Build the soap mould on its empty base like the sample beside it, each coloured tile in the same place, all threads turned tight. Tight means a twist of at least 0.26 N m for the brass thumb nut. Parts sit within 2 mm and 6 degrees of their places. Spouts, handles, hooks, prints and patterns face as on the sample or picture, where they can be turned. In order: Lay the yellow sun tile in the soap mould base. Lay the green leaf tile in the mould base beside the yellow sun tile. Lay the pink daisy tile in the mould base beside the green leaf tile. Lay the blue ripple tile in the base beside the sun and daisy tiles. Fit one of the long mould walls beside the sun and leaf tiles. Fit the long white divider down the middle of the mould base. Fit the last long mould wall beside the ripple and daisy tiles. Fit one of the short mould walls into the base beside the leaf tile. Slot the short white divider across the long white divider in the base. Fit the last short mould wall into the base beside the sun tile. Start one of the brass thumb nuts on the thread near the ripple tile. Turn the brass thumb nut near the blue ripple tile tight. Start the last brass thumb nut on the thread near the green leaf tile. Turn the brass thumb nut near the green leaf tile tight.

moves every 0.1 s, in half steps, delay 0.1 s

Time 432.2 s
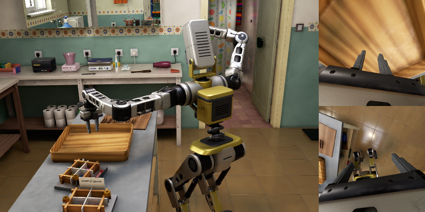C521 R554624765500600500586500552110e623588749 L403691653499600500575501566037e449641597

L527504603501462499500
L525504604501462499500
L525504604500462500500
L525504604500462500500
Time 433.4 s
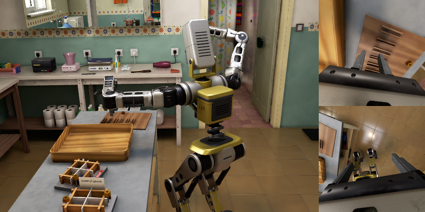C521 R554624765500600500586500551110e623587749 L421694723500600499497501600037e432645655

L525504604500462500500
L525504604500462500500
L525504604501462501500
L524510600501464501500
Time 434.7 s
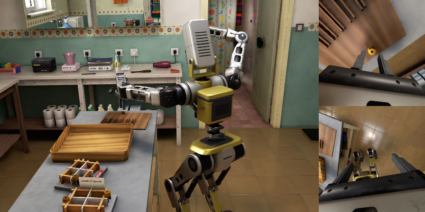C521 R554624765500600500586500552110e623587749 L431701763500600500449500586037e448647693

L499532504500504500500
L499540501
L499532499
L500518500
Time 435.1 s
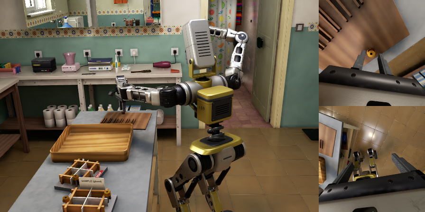C521 R554624765500600500586500551110e623587749 L431707763500600500451500587037e449650694

hold
hold
L500500500500500500479
hold
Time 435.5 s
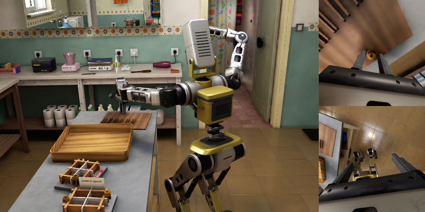C521 R554624765500600500586500551110e623587749 L431709763500600500451500587037e449651694

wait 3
L500500500500500500492
hold
hold
L500480500
L499456499
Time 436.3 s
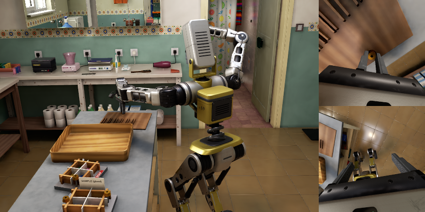C521 R554624765500600500586500551110e623587749 L431709763500600500451500587022e449651694

L497428489500496500500
L495416473500492500500
L491428445500484500500
L487452418500476500500
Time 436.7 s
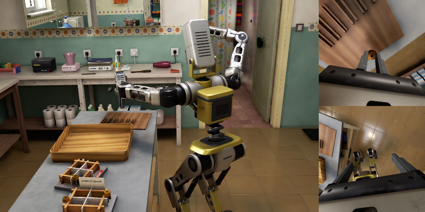C521 R554624765500600500586500551110e623587749 L430695761499600500448500585022e446645690

L483476401500472497500
L483492396500470497500e455498394
L483500396499468499500
L483502396499468499500
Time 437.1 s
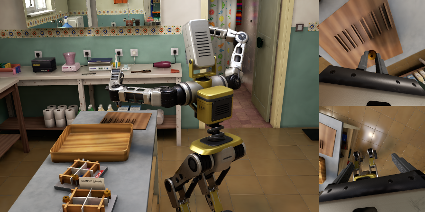C521 R554624765500600500586500552110e623587749 L427688741500600501432499574022e435643670

L483504396499470499500
L482502394499470499500
L483500396499468499500
L483500396499468499500
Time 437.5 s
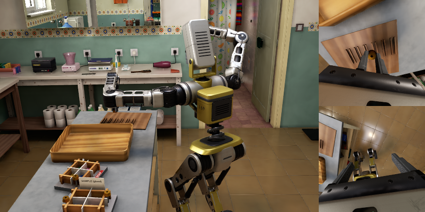C521 R554624765500600500586500551110e623587749 L423689719500600500417500556022e431643647

L483500396500470500500
L483500396500470500500
L483500396499470499500
L482500397499470499500
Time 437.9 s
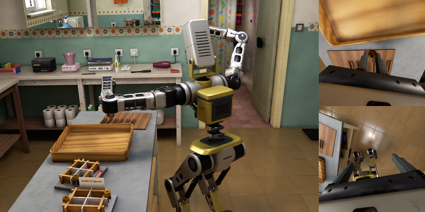C521 R554624765500600500586500551110e623587749 L420689696500600501406499535022e434643625

L482500397499470501500
L485500397500470500500
L485500397499470499500
L482500397499470499500e549496431
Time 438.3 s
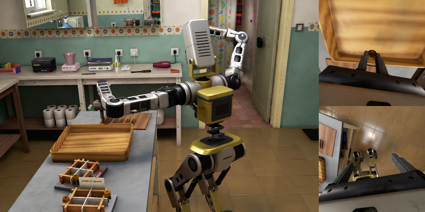C521 R554624765500600500586500551110e623587749 L416689673500600501401500513022e443641606

L482500397500470500500e552502436
L483498396500468500500e554500443
L483498396499468501500e554496449
L482500397499470501500e548500458
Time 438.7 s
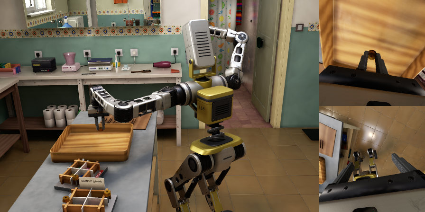C521 R554624765500600500586500551110e623588749 L412689651500600501401500489022e454641592

L482500397500470500500
L483500396499470499500
L483500396499470499500
L482500397499470501500
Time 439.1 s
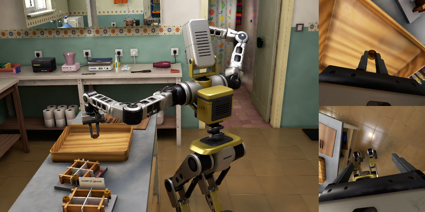C521 R554624765500600500586500551110e623587749 L408689628500600500406500467022e465640584

L482500397499470501500e531504482
L483500396500470500500
L483500399500470500500
L485500403499470501500
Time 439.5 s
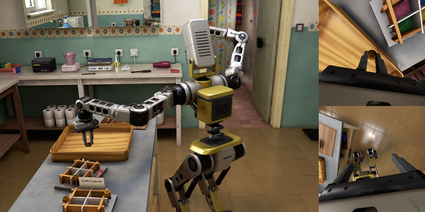C521 R554624765500600500586500551110e623587749 L404689602500600501417501444022e473640579

L487504421499476501500
L490512444500484500500
L494516472499492499500
L498518493
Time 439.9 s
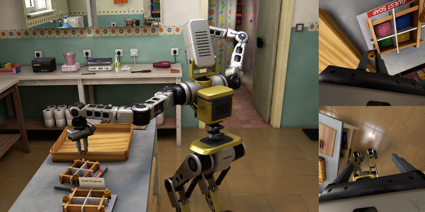C521 R554624765500600500586500551110e623587749 L402690588500600501427500432022e473639579

hold
hold
hold
L501506499
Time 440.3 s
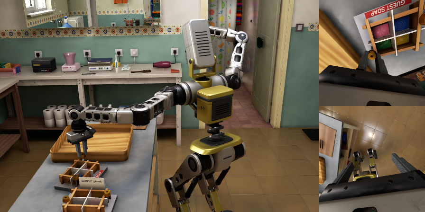C521 R554624765500600500586500551110e623587749 L402692587500600500427500431022e473640579

L504510498e508510497
L504512498
L501510499
L499510499
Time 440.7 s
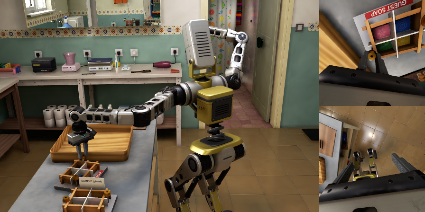C521 R554624765500600500586500552110e623588749 L402695587500600500427500431022e474641579

L500510500
L500506500
L500502500
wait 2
L500502500500528500500
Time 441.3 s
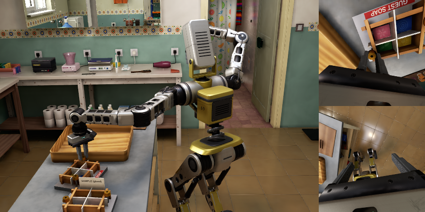C521 R554624765500600500586500552110e623588749 L402696587500600500427500431022e474641579

L500502500500562500500
L500502500500588500500e504504498
L500502500500602500500
L500502500500608500500e504504498
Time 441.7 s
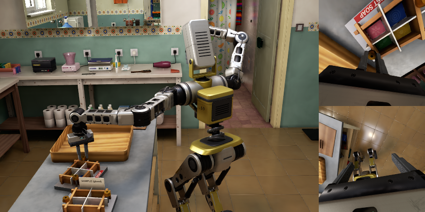C521 R554624765500600500586500552110e623587749 L402696587500600500407500464022e474641579

L500502500500610500500
L501502501500612500500e501504499
L501502501500612500500
L501502501501610499500
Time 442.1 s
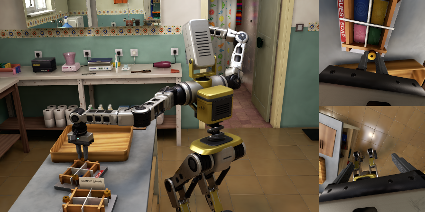C521 R554624765500600500586500551110e623587749 L402696587500600499415500553022e474642579

L503502500501610499500e501504499
L503502500500610500500
L503502500500610500500
L503502500501610499500e500502500
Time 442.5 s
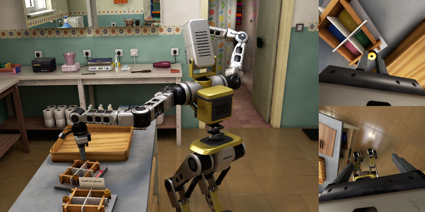C521 R554624765500600500586500551110e623587749 L402696587500600500471500596022e474642579

L503502500500610497500
L503502500499610499500e501506499
L501502499500610500500
L501502499500610500500
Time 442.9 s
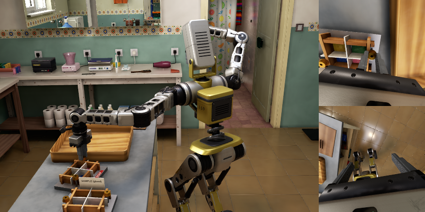C521 R554624765500600500586500552110e623588749 L402696587500600500550500586022e474642579

L503502497499610499500e497500500
L503502497499610499500
L501502499500610500500
L501502499500610500500e501504499
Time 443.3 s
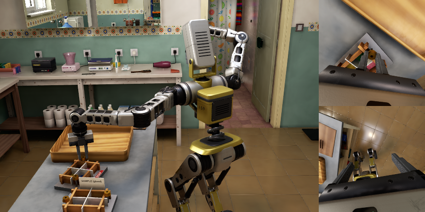C521 R554624765500600500586500551110e623588749 L402696587500600500598500522022e474642579

L501502499499610499500
L500502497499610499500
L500502497500610500500e501504499
L500502497500610500500
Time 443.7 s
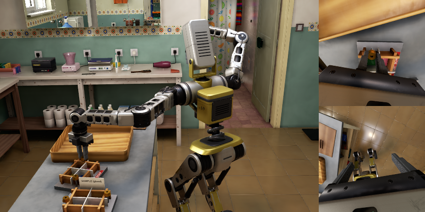C521 R554624765500600500586500551110e623588749 L402696587500600500582500443022e474641579

L500502497500606500500
L500502497500584500500
L500502497500556500500e501506499
L499502499500528500500
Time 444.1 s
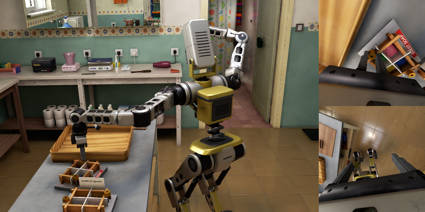C521 R554624765500600500586500551110e623588749 L402696587500600500522500403022e474641579

hold
hold
L499502499500498500510
L499502499500498500508
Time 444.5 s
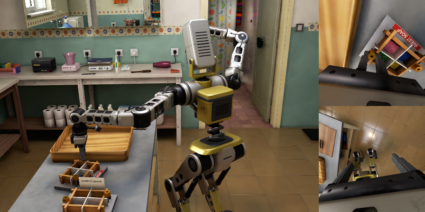C521 R554624765500600500586500552110e623587749 L402696587500600500510500400022e474642579

hold
hold
L501500501499496501500
L501500501499472501500
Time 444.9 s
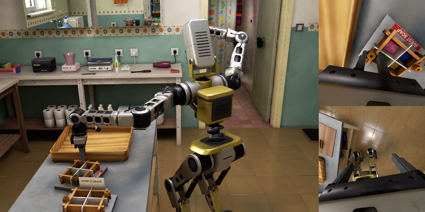C521 R554624765500600500586500552110e623587749 L402697586500600500510500401030e474642579

L500500500500442500500
L499500501500414500500e500502500
L500500500500398500500
L500500500500392500500
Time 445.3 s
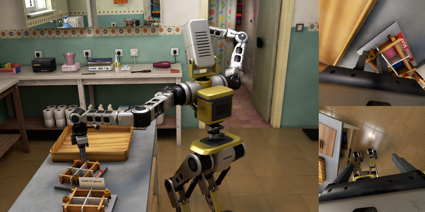C521 R554624765500600500586500551110e623588749 L402697587500600499548500412030e474642579

L500498500500390500500e500500500
L500498500500390500500
L500500500501390501500e501504499
L500500500500390500500
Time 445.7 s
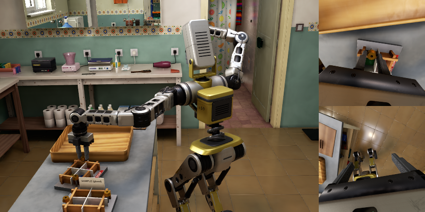C521 R554624765500600500586500551110e623588749 L402696587500600500597499474030e474642579

L500500500500390500500e501504499
L500500500500390500500
L501500499500390500500
L500500500500392500500e497500500
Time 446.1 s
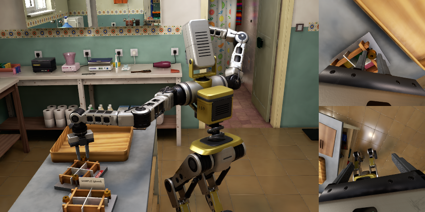C521 R554624765500600500586500552110e623587749 L402696587500600500585500553030e474642579

L500500500500392500500
L500500500500390500500e501504499
L500500500500390500500
L500500500500390500500
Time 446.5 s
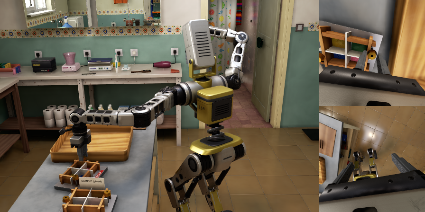C521 R554624765500600500586500552110e623587749 L402696587500600500519500598030e474642579

L500500500500390500500e501502499
L500500500500390500500
L500500500499390499500
L500500500499390499500e500502500
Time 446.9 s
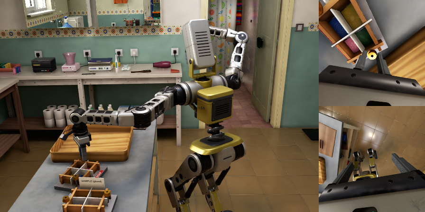C521 R554624765500600500586500551110e623587749 L402696587500600501441499581030e474642578

L500500500500390500500
L500500500500390500500
L500498500500390500500e500496500
L500500500500392500500
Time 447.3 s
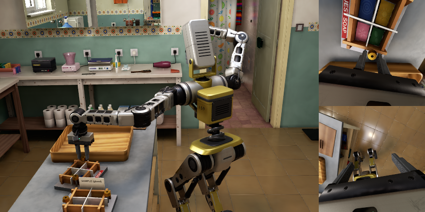C521 R554624765500600500586500551110e623587749 L402696587500600500401500512030e474641579

L500500500500392500500e497504500
L500500500500390500500
L500500500500394500500
L500500500500418500500e497502500
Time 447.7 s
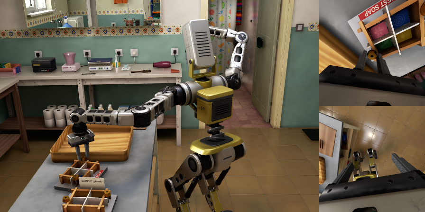C521 R554624765500600500586500552110e623587749 L402696587500600500423500436030e474641579

L500500500500446500500
L500500500500472500500
hold
hold
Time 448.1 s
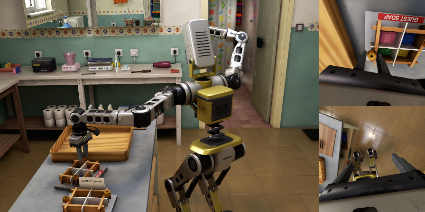C521 R554624765500600500586500551110e623587749 L402696587500600500459500409030e474641579

L500500500500500500486
hold
hold
hold
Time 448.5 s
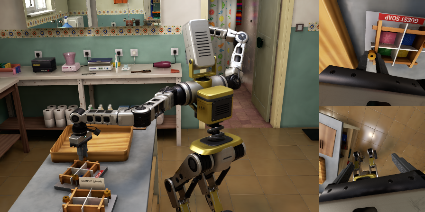C521 R554624765500600500586500551110e623587749 L402696587500600500459500409023e474641579

L500500500500506500500
L500500500500530500490
L500500500500558500500
L500500500500584500500e497504500
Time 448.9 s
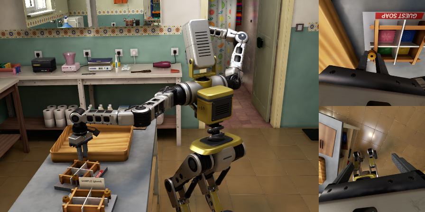C521 R554624765500600500586500551110e623587749 L402696587500600500446500416023e474641579

L500500500500602500500
L500500500500610500500e500504500
L500500500500610500500
L500500500500610500500
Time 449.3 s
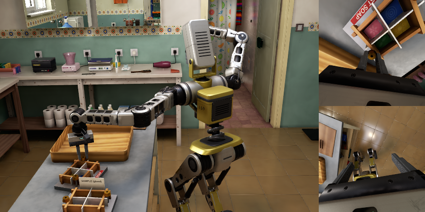C521 R554624765500600500586500551110e623588749 L402696587500600500403500476023e474641579

L500500500500610500500e497502500
L501500501500610500500
L501500501500610500500e497504500
L503500500500610500500
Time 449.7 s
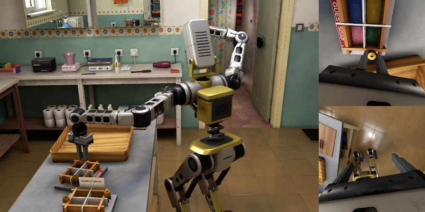C521 R554624765500600500586500552110e623587749 L402696587500600500416500555023e474641579

L503500500500610500500
L503500500500610500500e501504499
L503500500500610500500
L503500500500610500500
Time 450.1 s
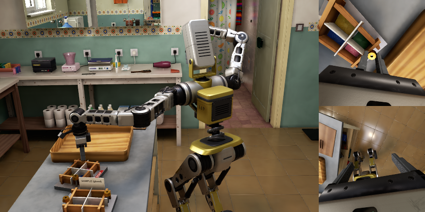C521 R554624765500600500586500551110e623588749 L402696587500600500483500599023e474642579

L503500500500610500500e501502499
L503500500500610500500
L501500499500610500500
L501500499500610500500e501504499
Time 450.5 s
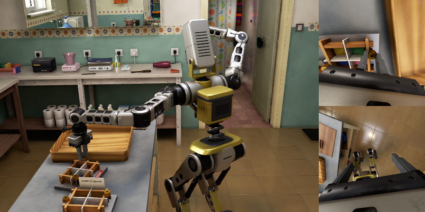C521 R554624765500600500586500552110e623587749 L402696587500600500561500580023e474642579

L501500499500610500500
L501500499500610500500
L501500499500610500500e501502499
L501500499500610500500
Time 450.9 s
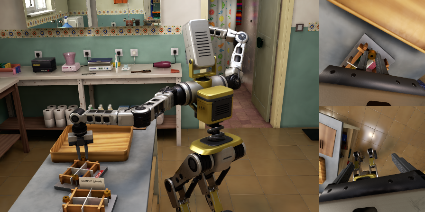C521 R554624765500600500586500551110e623587749 L402696587500600500600500500023e474642579

L501500499500610500500
L500500497500610500500e501504499
L500500497500610500500
L500500497500610500500
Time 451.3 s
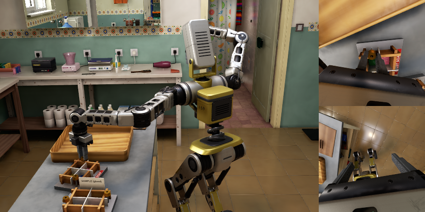C521 R554624765500600500586500551110e623587749 L402696587500600500575500434023e474642579

L500500497500606500500e501502499
L500500497500582500500
L499500499500554500500
L499500499500528500500
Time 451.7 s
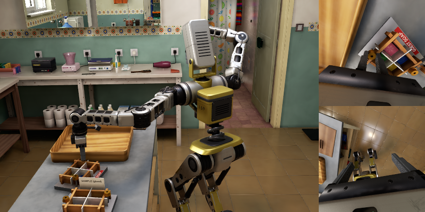C521 R554624765500600500586500551110e623588749 L402696587500600500517500401023e474642579

hold
hold
L499500499500500500510
L499500499500500500507
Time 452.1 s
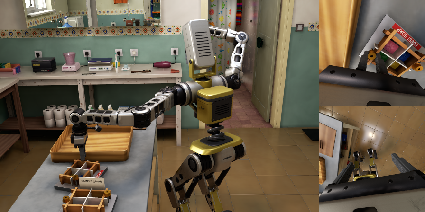C521 R554624765500600500586500552110e623587749 L402696587500600500508500400023e474642579

hold
hold
L501500501500494500500
L501500501500470500500
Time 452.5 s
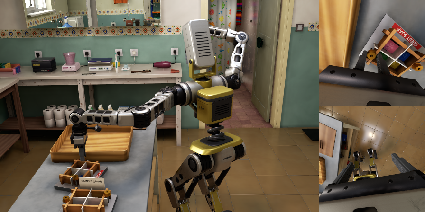C521 R554624765500600500586500552110e623587749 L402696586500600500509500400030e474642579

L500500500500440500500
L500500500500416500500e501506499
L500500500500400500500
L500500500500392500500
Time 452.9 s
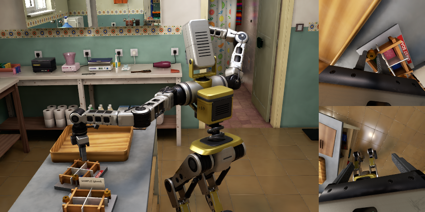C521 R554624765500600500586500551110e623587749 L402696587500600500554500416030e474642579

L500500500500390500500e497500500
L500500500500390500500
L500500500500390500500e497502500
L500500500500390500500
